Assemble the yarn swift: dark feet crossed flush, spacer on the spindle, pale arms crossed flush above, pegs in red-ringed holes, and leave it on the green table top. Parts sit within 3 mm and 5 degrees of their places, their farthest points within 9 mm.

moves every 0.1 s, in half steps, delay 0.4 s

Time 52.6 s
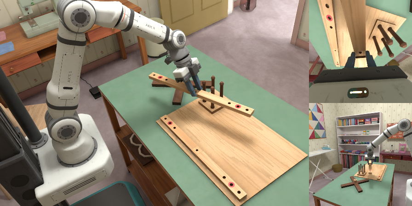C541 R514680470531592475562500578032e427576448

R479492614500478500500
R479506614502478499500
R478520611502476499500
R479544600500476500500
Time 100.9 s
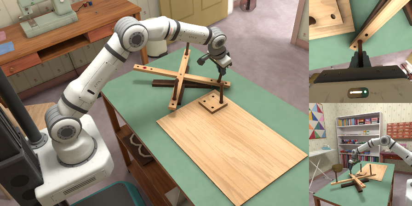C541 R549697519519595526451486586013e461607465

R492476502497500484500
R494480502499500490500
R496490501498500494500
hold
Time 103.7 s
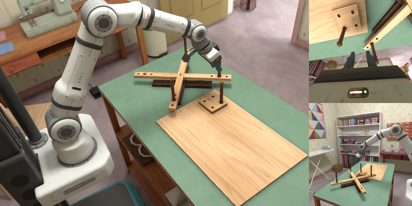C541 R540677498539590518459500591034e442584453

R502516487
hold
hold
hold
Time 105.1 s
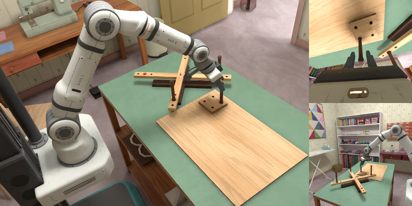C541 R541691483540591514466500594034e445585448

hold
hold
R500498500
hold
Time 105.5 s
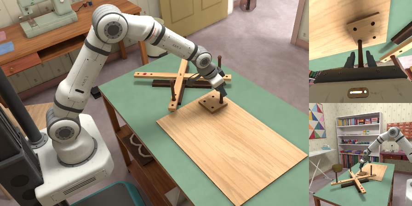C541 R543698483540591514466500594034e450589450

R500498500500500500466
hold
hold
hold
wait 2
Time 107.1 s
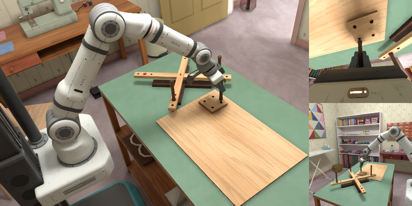C541 R542692484540590514466500594013e448587449

R406472563501482502500
R404474563501482502500
R402478564500482500500
R402478564500482500500
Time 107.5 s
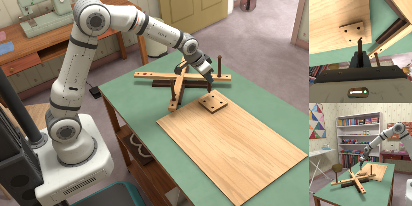C541 R531685492539590517460500591013e437581450

R402482566500482500500
R402484566501482502500
R402486566501482502500
R402486564501482502500
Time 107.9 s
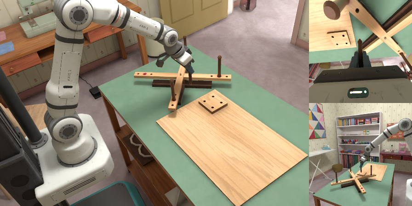C541 R509679506537590522447500585013e425575450

R402490564500482500500
R402492564500482500500
R402496566501482502500
R402502566501484502500
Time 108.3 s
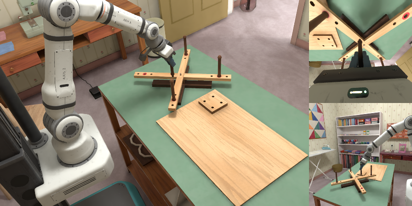C541 R490676519533590527437500578013e415572451

R411512559501486502500
R425522549501490502500
R453530530
R477532515502498499500
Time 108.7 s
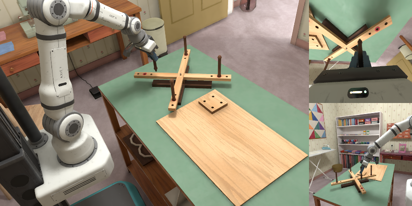C541 R470675532530591530428500570013e407570451

R495520504
R500508500
hold
hold
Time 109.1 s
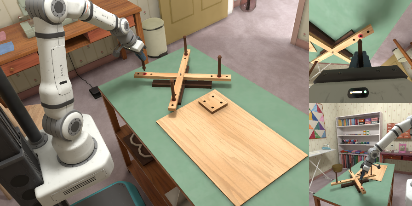C541 R457680540528591532424500565013e405571456

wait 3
R498510501
R498518501
R498522501
R498518501499500498500
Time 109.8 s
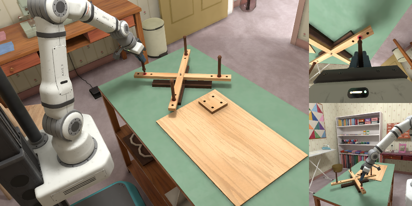C541 R457681541528590533424500565013e405572457

R496520499498500492500
R492526500496500487500
R490530501495500483500
R490530503495500483500
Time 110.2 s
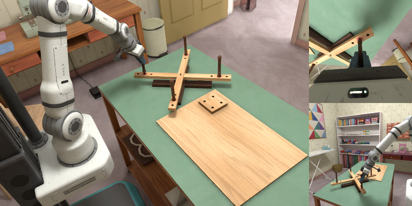C541 R456685541528590532424500565013e406572459

R490530503496500485500
R492532500496500487500
R494532500497500488500
R499534498498500492500
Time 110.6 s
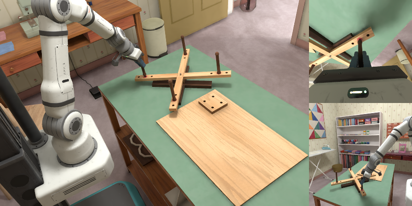C541 R455690541537588530425509565013e405573462

R502534499
R506534498
R506534498
R506532498
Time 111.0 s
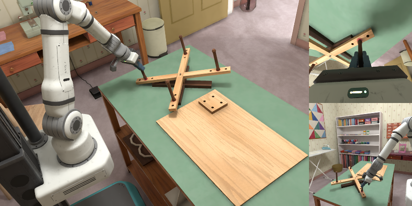C541 R454695541546584528426519565013e405575467

R505530496
R503526497
R504516499
R501502498498500507500
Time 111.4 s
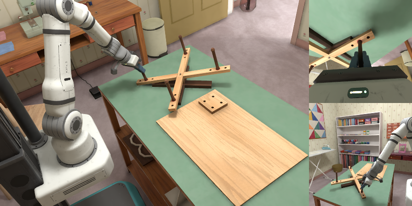C541 R454698541547583529426519565013e405577470

R503486497500500515500
R505474496502502520500
R507468496504502522500
R509464495506500521500
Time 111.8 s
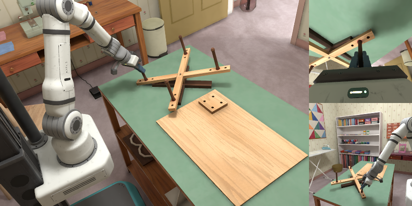C541 R454697541547583529426519565013e405577470

R510466497506500519500
R508472500504500515500
R504486501
hold
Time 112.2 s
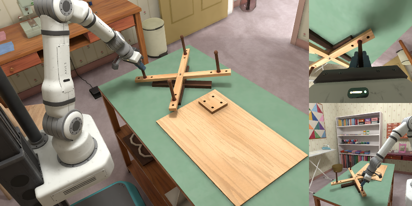C541 R455692540536588530425508565013e406575465

hold
hold
hold
hold
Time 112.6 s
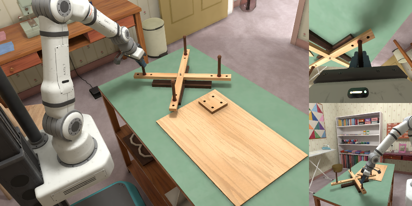C541 R456688540528590533424500565013e407573460

hold
R500500500500500500521
hold
hold
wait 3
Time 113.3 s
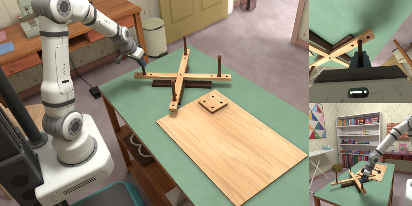C541 R456688540528590533424500565017e407573460

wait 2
R496486495
R491472490
R484452482
R479442477
R475432472
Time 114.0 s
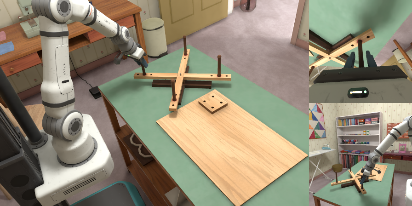C541 R456688540528590533424500565034e407573460

R474432468
R474436468
R475442472
R481456478
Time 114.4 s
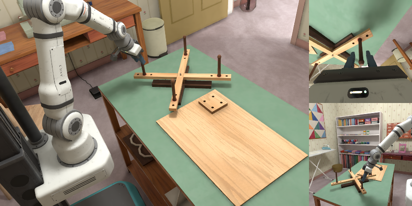C541 R453680537528590533424500565034e403570453

R487470485
R494486493500500500500
R498494499
hold
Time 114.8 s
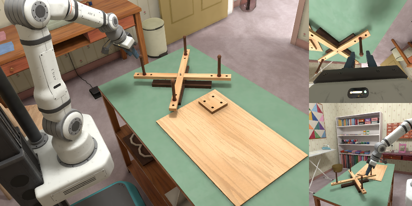C541 R448667531528590533424500565034e396567440

hold
hold
hold
hold
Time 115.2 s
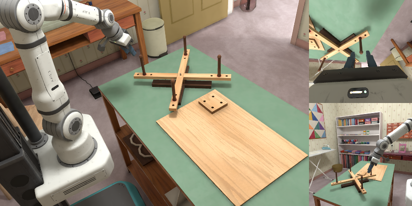C541 R446663529528590533424500565034e393566436

hold
hold
hold
hold
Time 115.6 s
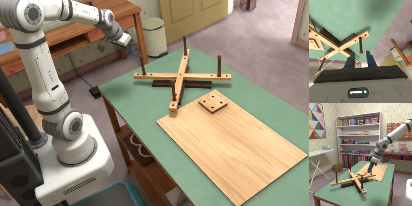C541 R446663529528590533424500565034e393566436

hold
hold
hold
hold
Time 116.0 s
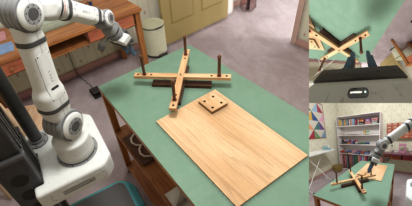C541 R446663529528590533424500565034e393566436

done
